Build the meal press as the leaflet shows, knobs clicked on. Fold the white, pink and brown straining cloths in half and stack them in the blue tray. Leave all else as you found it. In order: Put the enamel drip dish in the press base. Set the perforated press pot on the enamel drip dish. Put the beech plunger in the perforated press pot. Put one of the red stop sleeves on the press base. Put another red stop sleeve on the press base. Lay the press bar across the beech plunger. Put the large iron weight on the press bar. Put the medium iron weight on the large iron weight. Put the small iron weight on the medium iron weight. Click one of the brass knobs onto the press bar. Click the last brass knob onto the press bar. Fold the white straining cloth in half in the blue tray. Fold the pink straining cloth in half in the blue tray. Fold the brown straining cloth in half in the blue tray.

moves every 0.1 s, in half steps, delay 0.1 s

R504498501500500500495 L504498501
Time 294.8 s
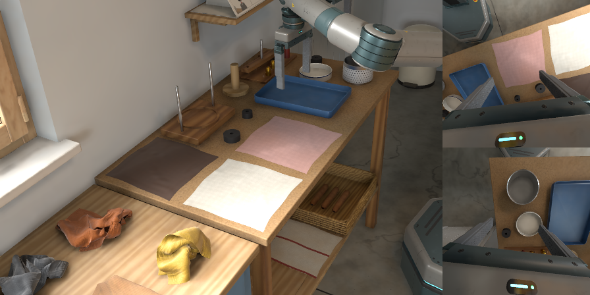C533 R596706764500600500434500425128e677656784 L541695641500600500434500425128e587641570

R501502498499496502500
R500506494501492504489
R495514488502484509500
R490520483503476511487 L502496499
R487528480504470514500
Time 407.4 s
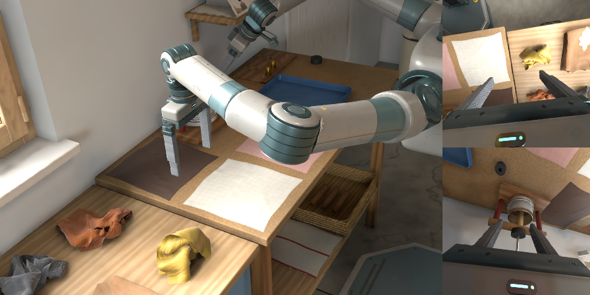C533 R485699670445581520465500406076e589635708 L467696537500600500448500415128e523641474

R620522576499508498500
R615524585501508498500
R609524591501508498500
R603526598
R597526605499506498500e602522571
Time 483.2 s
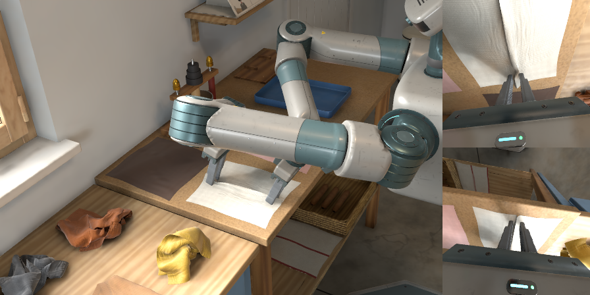C533 R517748560465591522447500415019e541655623 L474748586474595517447500415019e476646501

R504502501501500498494 L501504498498500499493
hold
R502504501
hold
R502504501498500499494 L502504499500500500495
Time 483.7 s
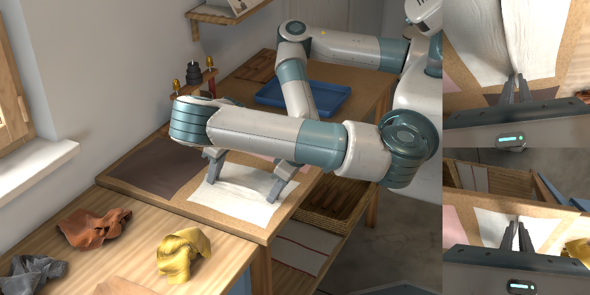C533 R517748560465591522447500415013e541655623 L474748586474595516447500415012e476646501

hold
R502502501498500499503 L502506501
R502502501500500500500
R502504501500500500495 L502504501
hold
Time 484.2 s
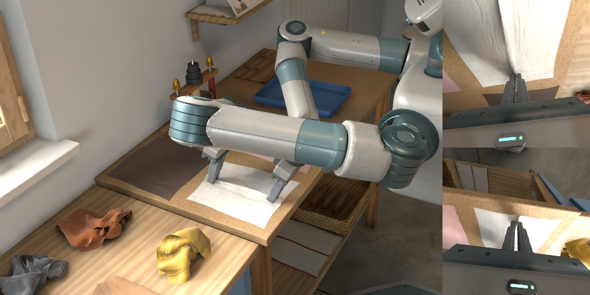C533 R517748560465591522447500415007e541656624 L474748586474595517447500415006e476646501

hold
hold
R502502501
hold
R502504501
hold
hold
hold
R502502501
hold
R502504501
hold
hold
hold
R502502501
hold
R502504501
hold
hold
hold
R502502501
hold
R502504501
hold
hold
hold
R502502501
hold
R502504501
hold
hold
hold
hold
R502502501
hold
R502504501
hold
hold
hold
R502502501
hold
R502504501
hold
hold
hold
R502502501
hold
R502504501
hold
hold
hold
R502502501
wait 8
L502498501
hold
L502498501500500500495
hold
hold
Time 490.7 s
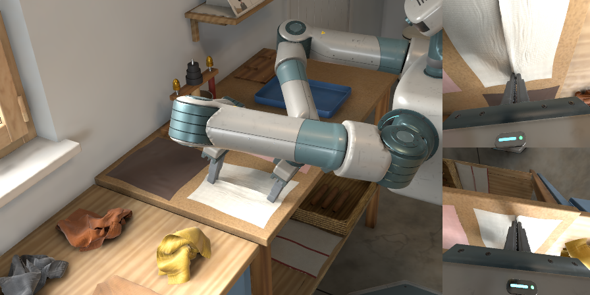C533 R517748560466591522447500415002e541656624 L474748586474595516447500415002e476646501

hold
hold
hold
L502498501500500500511
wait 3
L502498501500500500493
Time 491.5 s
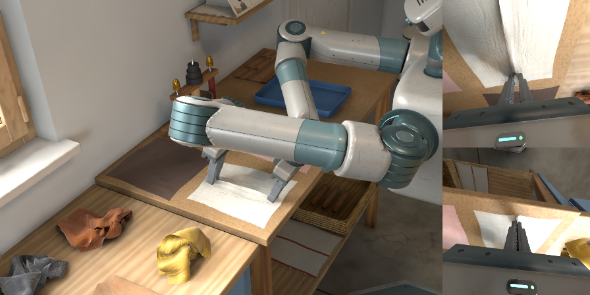C533 R517748560466591522447500415002e541656624 L474748586474595517447500415013e476646501

L502498501500500500493
L502498501500500500495
hold
hold
hold
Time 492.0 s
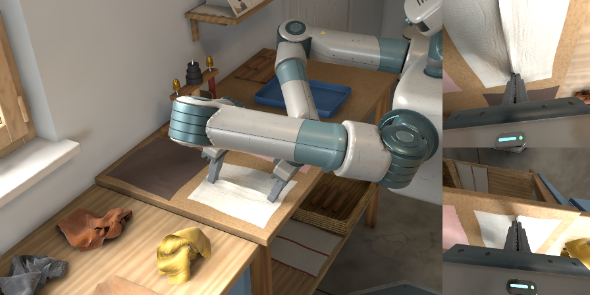C533 R517748560466591522447500415002e541656624 L474748586474595517447500415002e476646501

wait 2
R502494501 L502494501499500502500
R502484501 L502486501
R502468501 L502472501
R504452501 L504456501
R504440501 L504442501
R504434499 L504434501
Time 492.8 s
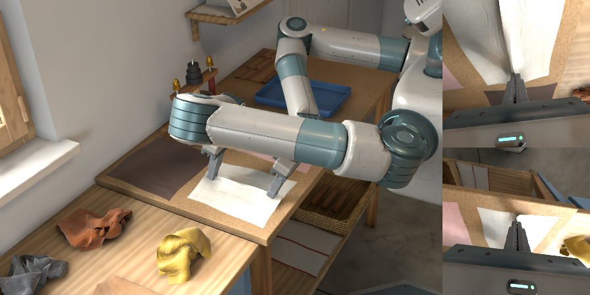C533 R517743560466591522447500415002e542653624 L474744586474595516447500415002e476645500

R502430501 L502430499e512460489
R502426501 L502426501
R502426501 L504426501
R504426501 L504426501
R502426499 L504426501
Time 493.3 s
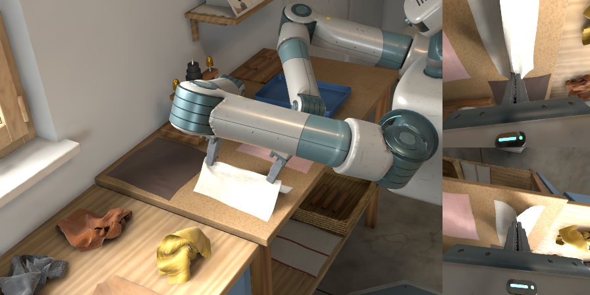C533 R517730560465591522447500415002e544644626 L474730586474595517447500415002e479637497

R504426499 L502426501
R502428501 L502428501e514464494
R502432501 L502432501
R502440501 L504438501
R504448501 L504446501
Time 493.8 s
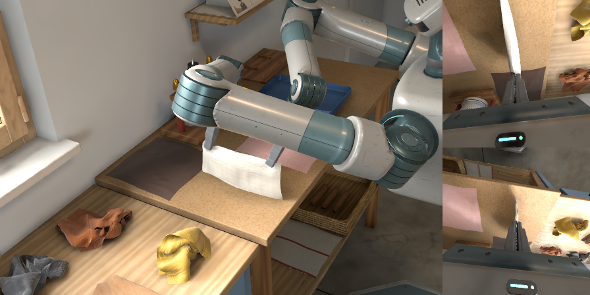C533 R517716560466591522447500415002e547636627 L474717586474595516447500415002e481630495

R504458501 L502458501
R504468501 L502468501
R502480501 L502480501
hold
hold
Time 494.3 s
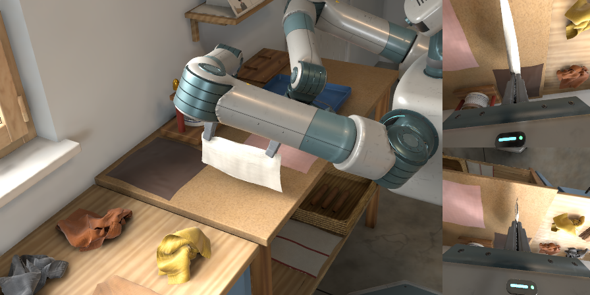C533 R517709560466591522447500415002e549631627 L474710586474595516447500415002e483626493

hold
hold
hold
hold
hold
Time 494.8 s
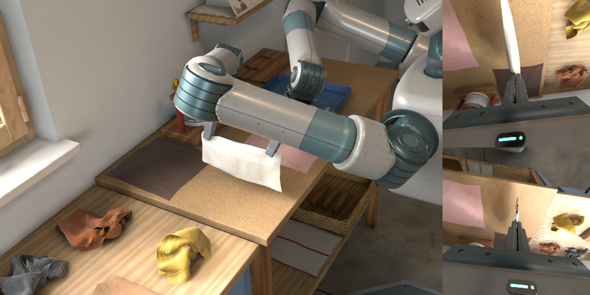C533 R517709560466591522447500415002e549631627 L474710586474595516447500415002e483626493

hold
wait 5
B500496500
B500488500
B500477500
R507496506 B500466500
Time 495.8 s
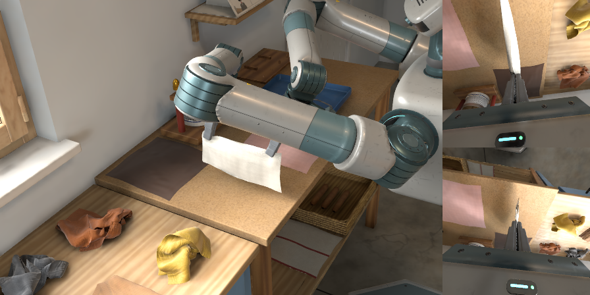C533 R518709561466591522447501415002e551631629 L475710587474595517447500415002e484626495

B500456500
B500448500
B500441500
B500436501
B500433501
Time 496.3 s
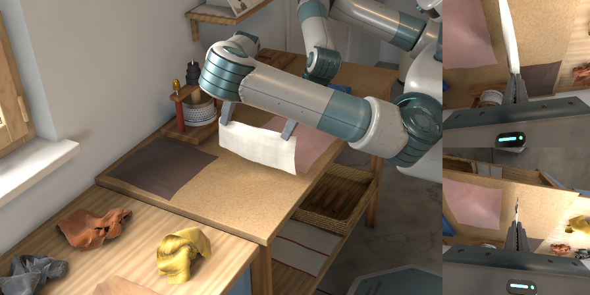C533 R531709582466591522447500415002e563631650 L488710609474595516447500415002e496626516

B500432500
B500431500
B500433500
B501437500
B501444500
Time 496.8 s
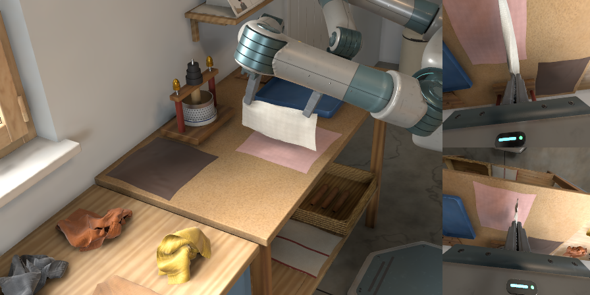C533 R550709612465591522447500415002e582631680 L506710639474595516447500415002e516626546

B500451500
B500459500
B500468500
B500479500
B500491500
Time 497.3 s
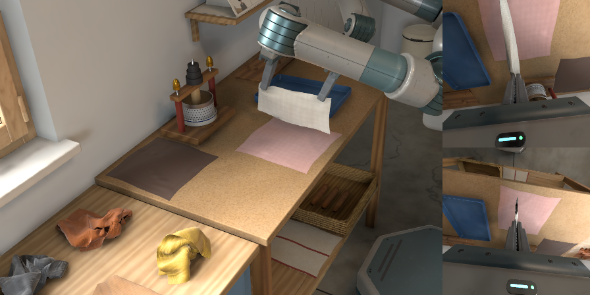C533 R563709633465591521447500415002e595631701 L520709660473595516447499415002e528626567

hold
hold
B500500500
hold
hold
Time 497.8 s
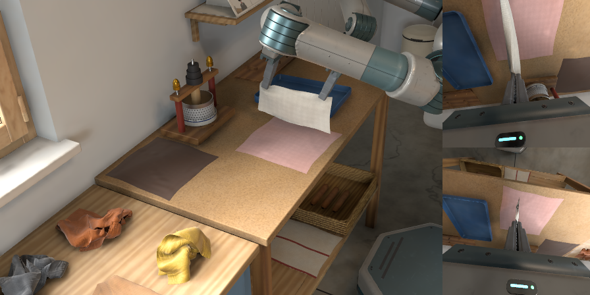C533 R563709634466591522447501415002e596631702 L520710661474595517447500415002e529626568

hold
hold
hold
hold
hold
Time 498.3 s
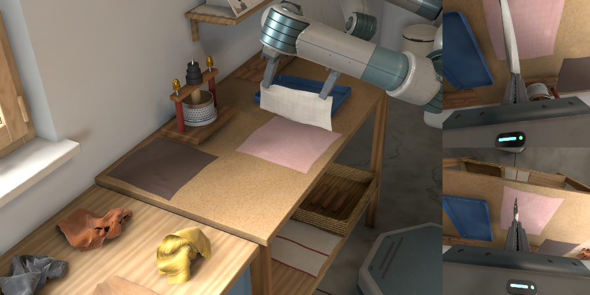C533 R563709635466591522447500415002e596631703 L520710662474595516447500415002e530626569

hold
hold
hold
hold
hold
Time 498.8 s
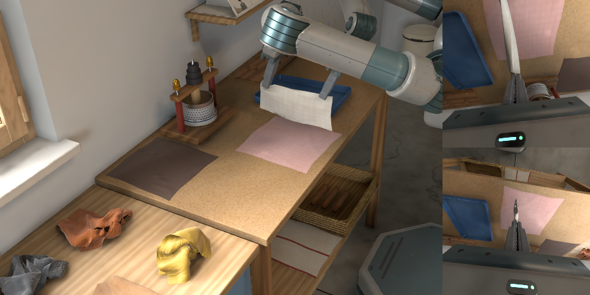C533 R564709635466591522447500415002e596631703 L520710662474595516447500415002e530626569

hold
hold
hold
hold
hold
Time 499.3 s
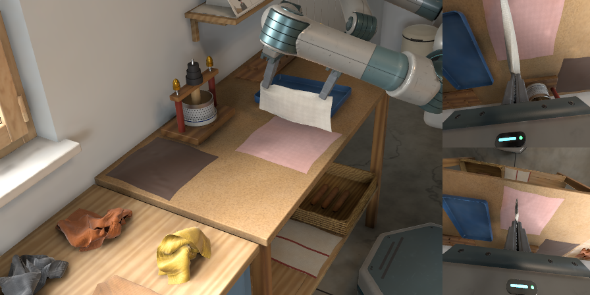C533 R564709635466591522447500415002e596631703 L520710662474595516447500415002e530626569

hold
hold
hold
hold
hold
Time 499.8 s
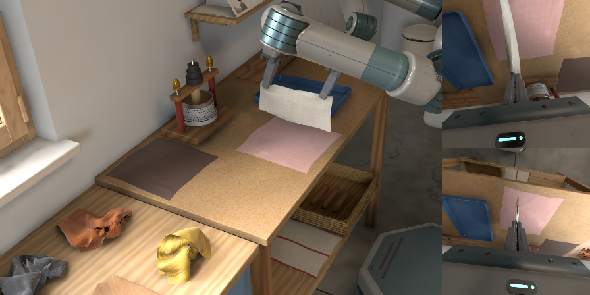C533 R564709635466591522447500415002e596631703 L520710662474595516447500415002e530626569

hold
hold
hold
R505496512 L505496512
R505494524 L505494524
R507492541 L509492542
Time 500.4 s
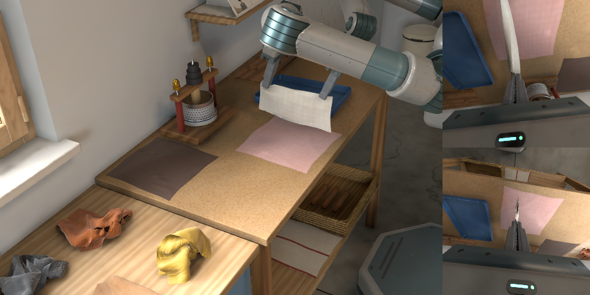C533 R564709635466591522447500415002e596631703 L520710662474595516447500415002e530626569

R509490557 L509490557
R511490570 L511488572
R512488580 L510488580
R513488585 L513488585e513498585
R515490587 L515490587
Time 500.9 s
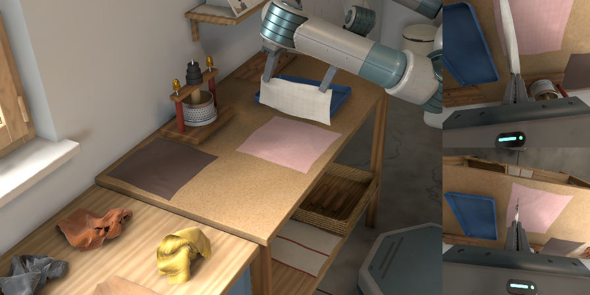C533 R565707646465591521447500415002e601630714 L522708673474595516447500415002e530625580

R515490587 L516490588
R516492588 L516492588
R516492588 L516492588
R516494588 L516494588
R516496588 L516496588e525512588
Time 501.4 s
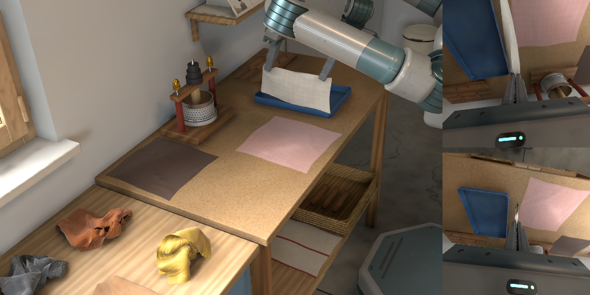C533 R567706663465591521447500415002e610631730 L524707690474595516447500415002e534626596

R518498588 L518498588e529512587
R521500587 L521500587
R523502586e568516574 L523502586
R526506584e571516570 L528504585
R528508583 L528506583
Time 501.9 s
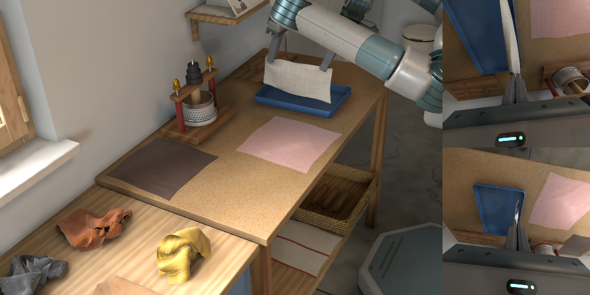C533 R571706680465591521447500415002e622634745 L528707707474595516447500415002e539628613

R533510580 L533510580
R536512577 L536512579
R541516574 L541516576
R544518573 L544518573e546528580
R544518571 L544518571
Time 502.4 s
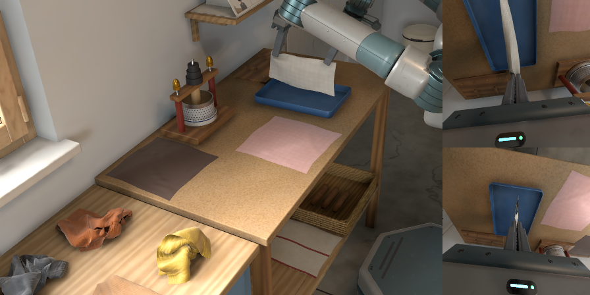C533 R577708696465591521447500415002e637638757 L534709723474595516447499415002e547633628

R543518566 L543518566
R537516559 L538516557
R532514549 L532512549
R525510536e551516525 L525510536
R520508526e541508518 L520508526
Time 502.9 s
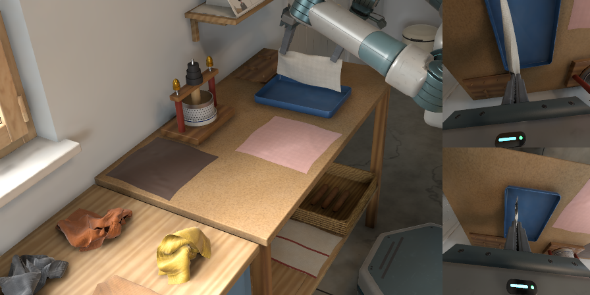C533 R585712710465591521447500415002e652644767 L542713736474595516447499415002e555638641

R512504516e526506512 L512504516
hold
hold
hold
hold
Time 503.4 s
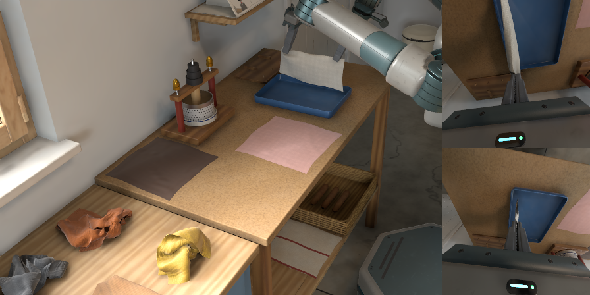C533 R587713713465591521447500415002e657645769 L544714740474595516447500415002e558640644

hold
hold
R500498494 L502496494
hold
hold
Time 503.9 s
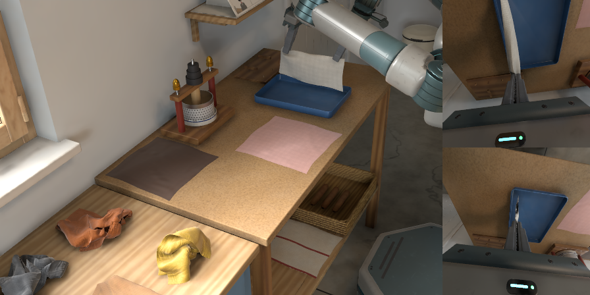C533 R587713713465591521447500415002e657645769 L544714740474595516447500415002e558640644

hold
hold
L501498498
hold
hold
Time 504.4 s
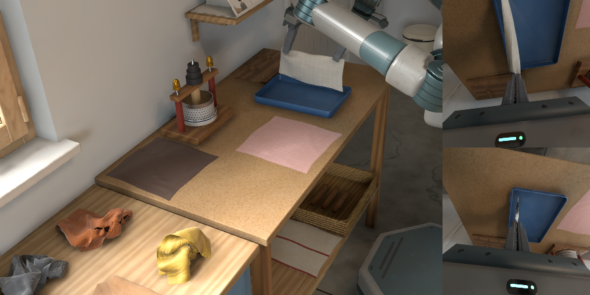C533 R587713713465591522447500415002e656645768 L544714740474595516447500415002e558639644

hold
hold
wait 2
R498504493 L498504493
R496510491 L495510488
R492520483 L490520483
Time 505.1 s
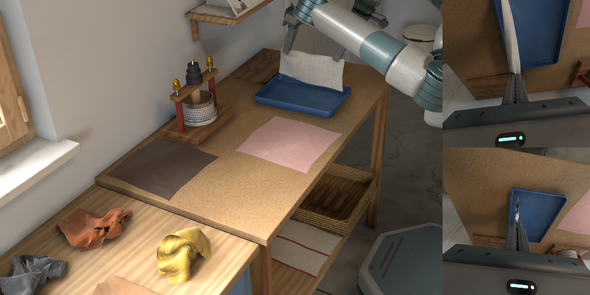C533 R587713713465591522447500415002e656645768 L544714740474595516447500415002e558639644

R490526478502500499500 L488526478502500499500
R485532471505498497500 L485532471505500497500
R481534465507500496500 L483534466507500496500e462510466
R479534463508500494500 L480534461508500494500
R478534460510500495500 L478534460510500493500
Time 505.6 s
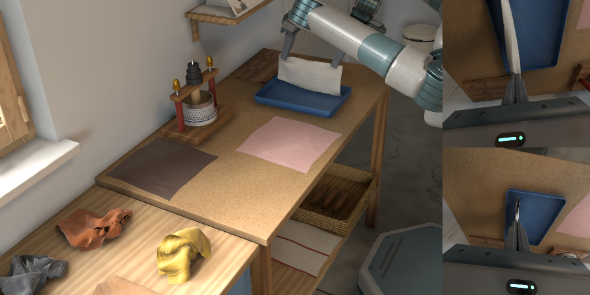C533 R585719709466591523447502415002e649647766 L542719736474595518447502415002e553641640

R480532461512500493500 L478532460513500491500
R480530461517500490500 L480532461515500490500
R480530461520500489500 L480530461518500488500
R480532461520500487500 L480530461520500487500
R479532463522500488500 L479532463523500486500
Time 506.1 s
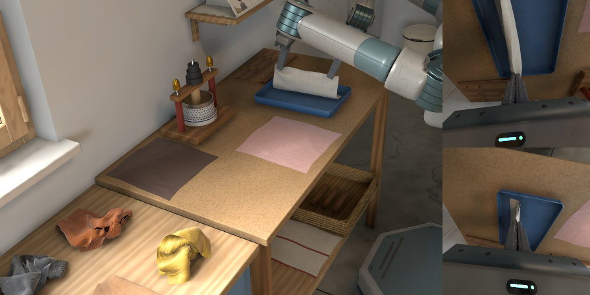C533 R580725702472591531448513416002e632648757 L537726729480594526447512416002e543643629

R481532465522500488500 L481532463523500486500e448532427
R481530465522500488500 L483532466523500486500
R483530466523500486500e421504421 L483532466523500486500
R484530468523500486500e425492414 L484530468523500486500
R484532468523498486500e429480407 L484530468523500486500
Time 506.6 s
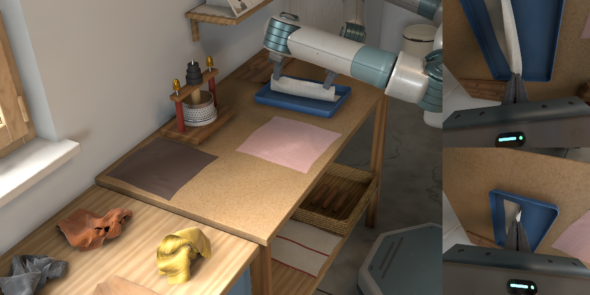C533 R576732696480587544449529419002e614650743 L533733722488591540450529419002e532649614

R484530468522498488500e433484406 L484530468523500486500
R484530470522500488500e438484403 L484530470525500486500
R485528471522500488500e443486402 L485530471523500486500
R487528473520500487500e449494409 L487528473522500488500
R486524475518500488500 L488526476518500488500
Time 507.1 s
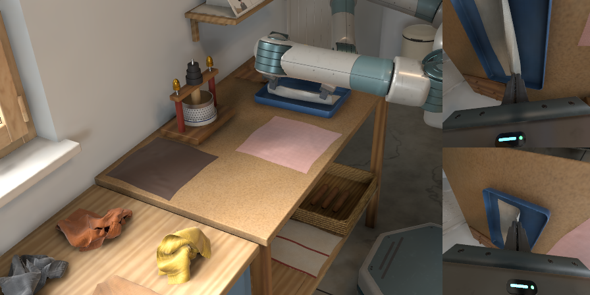C533 R573739690488581557453546425002e601646724 L529739717497584553453546425002e525658599

R490522478515500492500 L490522478515500492500
R492518483512500493500 L492518483512500493500
R495514488 L495514488
R498508493 L498508493505500497500
hold
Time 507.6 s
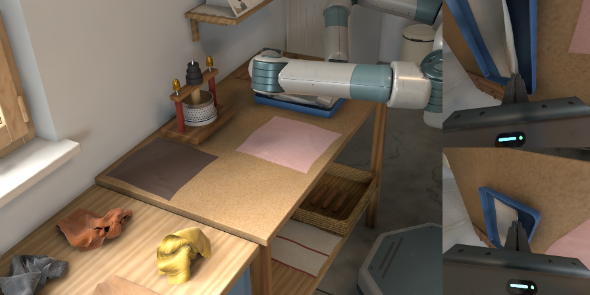C533 R570743686493575565457557430002e594648712 L527744713502579562456556430002e522665590

hold
hold
L502498499
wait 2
R503498503
hold
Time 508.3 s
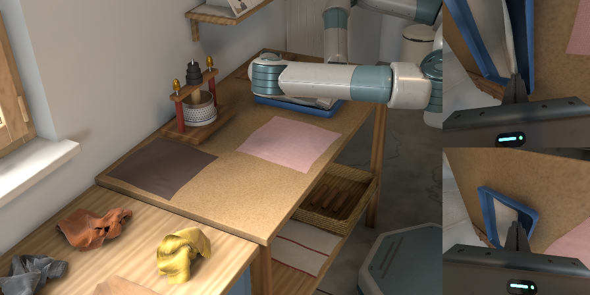C533 R570744685493575566457557430002e593649711 L526744712503578562457557430002e522666589

hold
hold
hold
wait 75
R502498499500500500515 L502498501500500500515
hold
